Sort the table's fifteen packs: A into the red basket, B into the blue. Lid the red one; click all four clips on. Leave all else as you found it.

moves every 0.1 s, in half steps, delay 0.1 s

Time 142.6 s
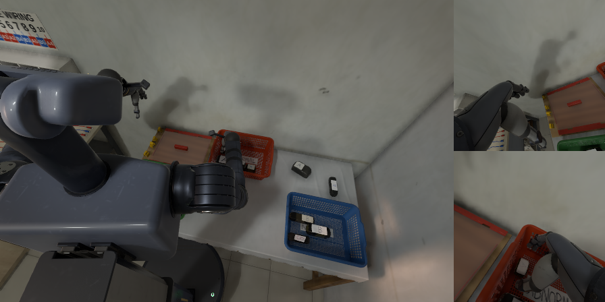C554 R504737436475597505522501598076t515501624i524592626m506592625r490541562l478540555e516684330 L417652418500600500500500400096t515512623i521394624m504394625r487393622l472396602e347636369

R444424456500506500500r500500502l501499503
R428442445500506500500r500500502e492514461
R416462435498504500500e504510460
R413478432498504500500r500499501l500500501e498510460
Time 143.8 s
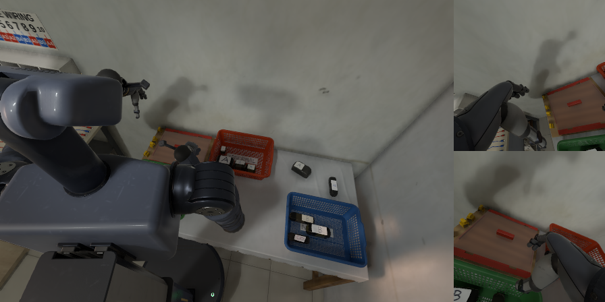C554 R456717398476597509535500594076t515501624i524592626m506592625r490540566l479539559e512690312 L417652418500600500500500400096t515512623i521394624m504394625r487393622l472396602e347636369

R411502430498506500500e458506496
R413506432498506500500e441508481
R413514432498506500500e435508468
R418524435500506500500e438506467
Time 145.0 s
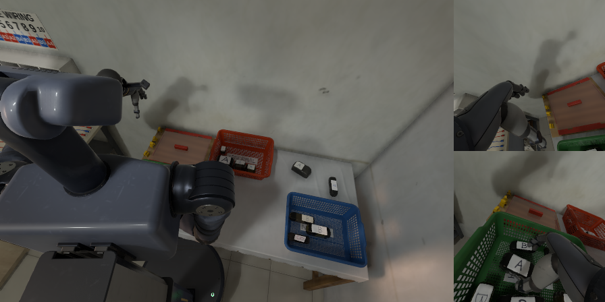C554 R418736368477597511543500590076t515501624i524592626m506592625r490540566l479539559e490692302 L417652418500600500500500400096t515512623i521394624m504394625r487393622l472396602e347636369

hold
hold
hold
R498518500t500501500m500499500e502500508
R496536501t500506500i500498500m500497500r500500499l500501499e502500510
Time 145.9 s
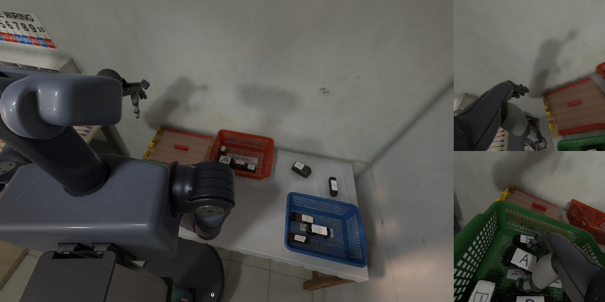C554 R417746369477597511543500590069t515506624i524590626m506589625r490541566l478540559e491691306 L417652418500600500500500400096t515512623i521394624m504394625r487393622l472396602e347636369

R500512500t500508500i500496500m500495500r500500499l500500499e500500502
Rt500495500i500501500m500502500r500500501l500500501
hold
hold
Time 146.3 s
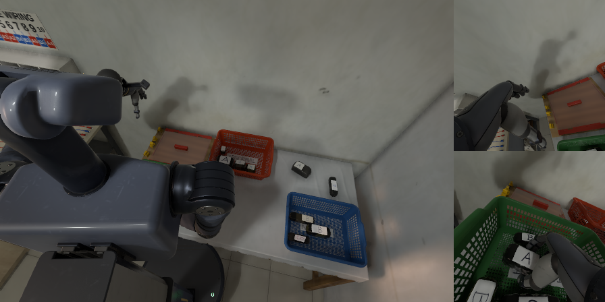C554 R417748369477597511543500590062t515510625i524587626m506586625r490540565l479539559e491691307 L417652418500600500500500400096t515512623i521394624m504394625r487393622l472396602e347636369

R500500500t500504500i500496500m500495500
Rt500511500i500489500m500488500
Rt500511500i500489500m500488500
Rt500510500i500488500m500488500
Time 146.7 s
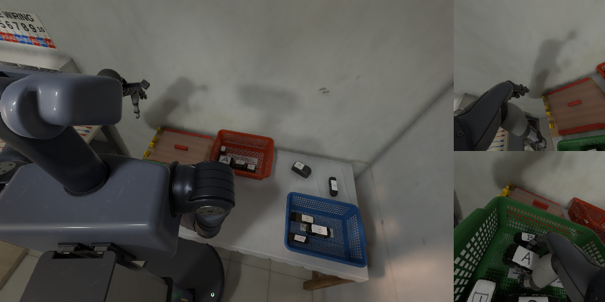C554 R417748369477597511543500590052t515514625i524580626m506580625r490540566l479539559e491691307 L417652418500600500500500400096t515512623i521394624m504394625r487393622l472396602e347636369

Rt500508500i500494500m500495500
Rt500498500i500495500m500498500
Rt500504499i499497499m500498499
Rt501512497i499495498m500494498r500500497l500500497
Rt502519496i499494498m500492497
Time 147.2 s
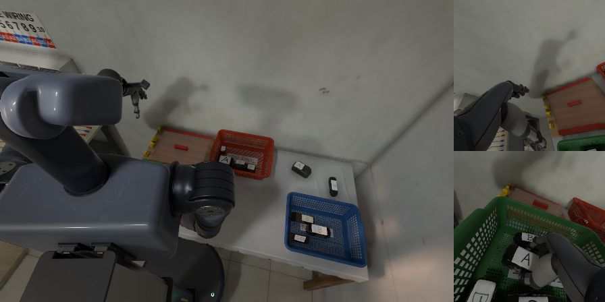C554 R417748369477597511543500590041t515517625i524573625m506573625r490540566l479539559e491691307 L417652418500600500500500400096t515512623i521394624m504394625r487393622l472396602e347636369

Rt501517497i499493499m500493498r500500497l501500497
Rt501517497i499490499m500491498r500500497l501501498
Rl501501498
Rr500500497l500500498
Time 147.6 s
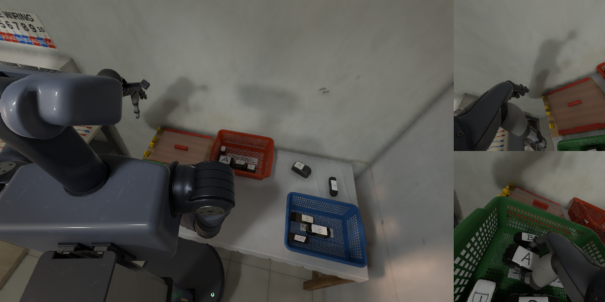C554 R417748369477597511543500590039t515519624i523573625m507573625r490540562l479540556e491691307 L417652418500600500500500400096t515512623i521394624m504394625r487393622l472396602e347636369

R500496500r500500497l500500498
R500478500
R502458500i500491498r500501498l500501498
R504436501
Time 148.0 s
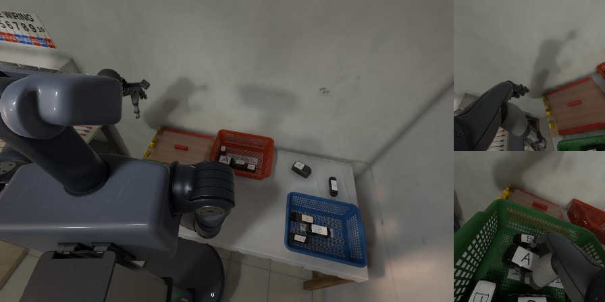C554 R417745369477597511543500590039t515519624i523573626m507573625r490540559l479540553e491691307 L417652418500600500500500400096t515512623i521394624m504394625r487393622l472396602e347636369

R509422502e509500502
R523412514500498500500i499492498r499501498l500501499e521500512
R542412526500496500500e532500518
R563428540500496500500e547498523
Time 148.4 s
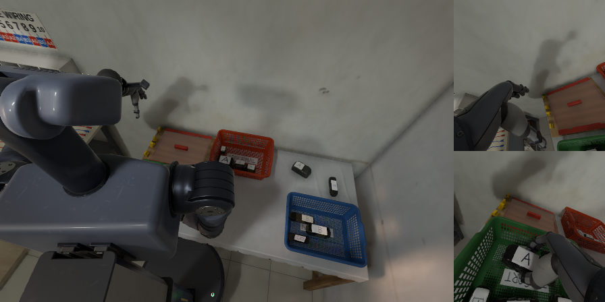C554 R421728371477597511542500591039t515519624i524573625m507573625r490541557l478542552e494691307 L417652418500600500500500400096t515512623i521394624m504394625r487393622l472396602e347636369

R579448549500496500500r500502499e560496525
R588466554500494500500e570492525
R593478557500494500500e576488524
R595490557500494500500e578484521
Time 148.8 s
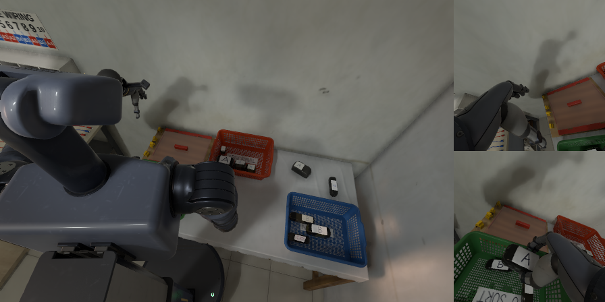C554 R438718381476597509539500592039t515519624i524573625m507573625r490543556l478542551e506691312 L417652418500600500500500400096t515512623i521394624m504394625r487393622l472396602e347636369

R595496557500494500500e579480519
R595498557500494500500e577474517
R595498559500496500500e575470516
R595500559500496500500e573466516
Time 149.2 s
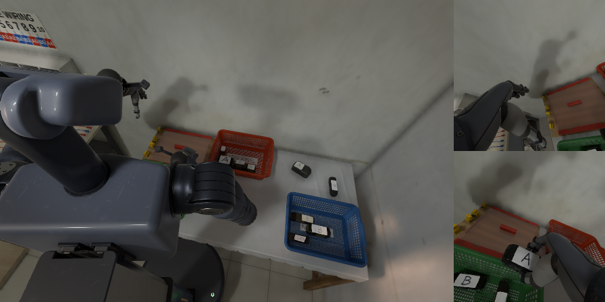C554 R458717393476597508535501594039t515519624i524573625m507573625r490543556l478542551e523686316 L417652418500600500500500400096t515512623i521394624m504394625r487393622l472396602e347636369

R595500557500494500500
R595498557502494500500
R595498557502494500500
R595500557500494500500
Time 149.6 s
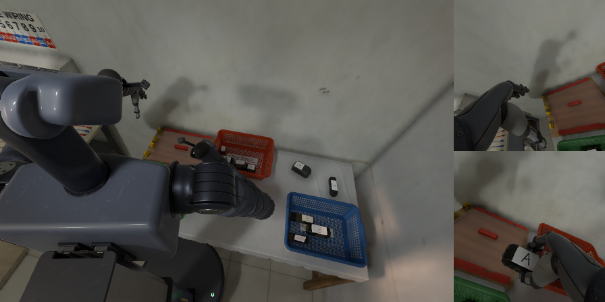C554 R479717406476597507531500595039t515519624i524573625m507573625r490543556l478542551e538679319 L417652418500600500500500400096t515512623i521394624m504394625r487393622l472396602e347636369

R595500559500494500500
R595504557500494500500e547458519
R593508557e539460521
R593518555502496500500
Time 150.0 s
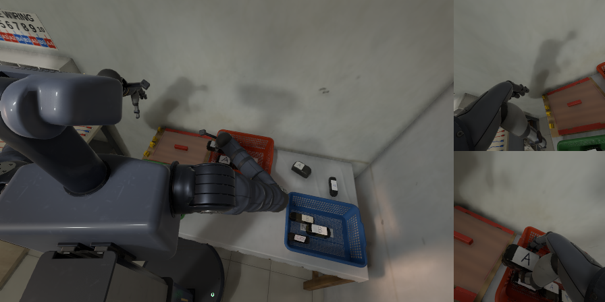C554 R499718418475597506526501597039t515519624i524573625m507573625r490543556l478542551e548670323 L417652418500600500501500400096t515512623i521394624m504394625r487393622l472396602e347636369

R588532552502494500500
R576554546
R563570538500496500500
R539578523
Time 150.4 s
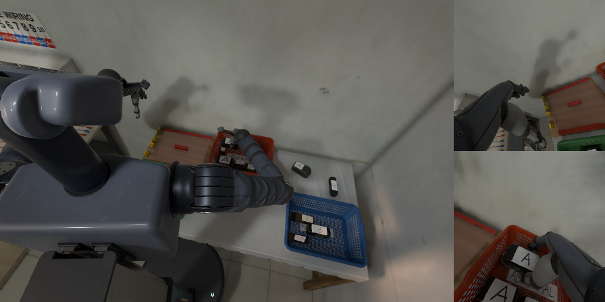C554 R517727429475597505523501597039t515519624i524573625m507573625r490543556l478542551e552665327 L417652418500600500500500400096t515512623i521394624m504394625r487393622l472396602e347636369

R521578512
R507572503t502518497m499491498
R500558498
R498542498
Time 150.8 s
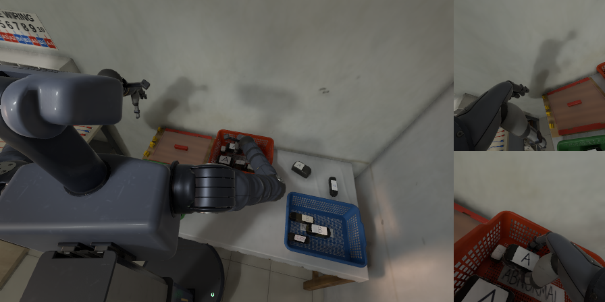C554 R522743431475597505522501598039t515519624i524573625m507573625r490543556l478542551e547668331 L417652418500600500500500400096t515512623i521394624m504394625r487393622l472396602e347636369

R498530498
R498514500
R500504498500500498500
hold
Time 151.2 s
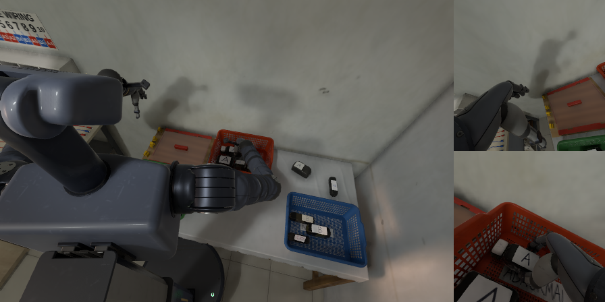C554 R521748431475597505522501598039t515519625i524573625m506572626r490543556l478542551e543670333 L417652418500600500500500400096t515512623i521394624m504394625r487393622l472396602e347636369

hold
R500500500t501513497i499494499m500494498
R500502500t500505500i500498500m500498500
Rt500499500i500501500m500501500
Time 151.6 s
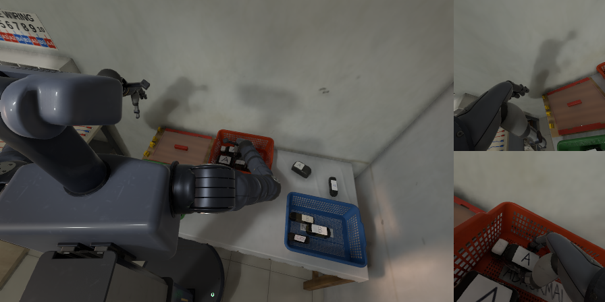C554 R522748431476597505522501598039t515518624i524573625m506573626r490543556l478542551e543670333 L417652418500600500500500400096t515512623i521394624m504394625r487393622l472396602e347636369

Rt500498500i500502500m500502500
Rt500497500i500503500m500503500
R500496500t500496500i500504500m500504500
R500480500t500490500i500511500m500512500r500498504l501498502
R500458498500498500500t500488500i500514500m500514500l500499503
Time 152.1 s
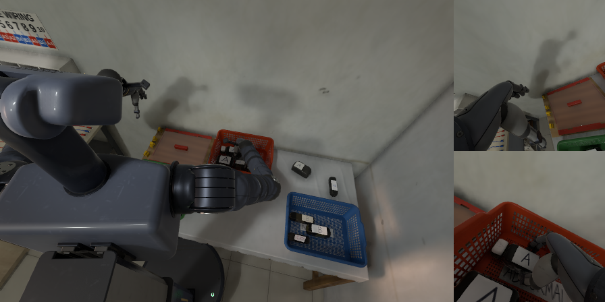C554 R521748431476597505522501598047t515515625i524576625m506576626r490543556l478542551e543670333 L417652418500600500500500400096t515512623i521394624m504394625r487393622l472396602e347636369

R495438495500494500500r500498507l501498506
R488428490500488500500r500500504l500499504
R476426480500478498500t500499500r500500502l500500503
R462430471499470496500r500500502l500500502
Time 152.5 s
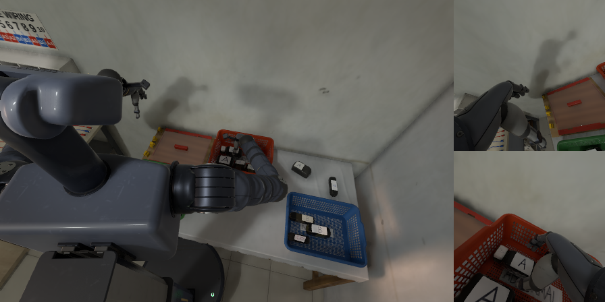C554 R520736430476597504517500598071t515503625i524590625m506590626r490541562l479539557e549666330 L417652418500600500500500400096t515512623i521394624m504394625r487393622l472396602e347636369

R450446465499464494500r500499503
R445460460499462494500e528470498
R445472458499462496500l501500501
R445482458499464496500r500500501
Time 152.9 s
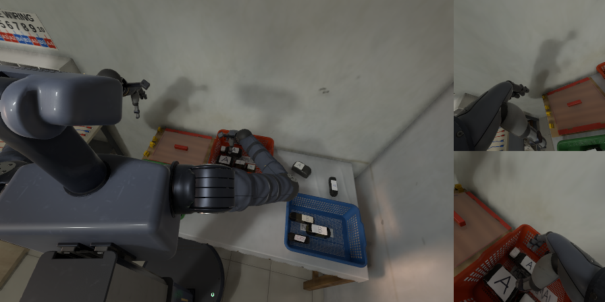C554 R511724423480598498493500600072t515503625i524590625m506590626r490540565l478539559e556660328 L417652418500600500500500400096t515512623i521394624m504394625r487393622l472396602e347636369

R445488460501464496500
R445492460502462498500
R447496460502462498500
R447498460501464496500
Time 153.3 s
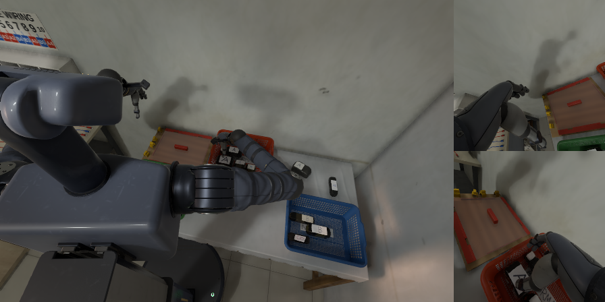C554 R499721414484599494466500594072t515503625i524590625m506590626r490540566l479539559e558657328 L417652418500600500500500400096t515512623i521394624m504394625r487393622l472396602e347636369

R447498460501464496500
R447498460502464498500
R449500461504464497500
R449502461503464495500
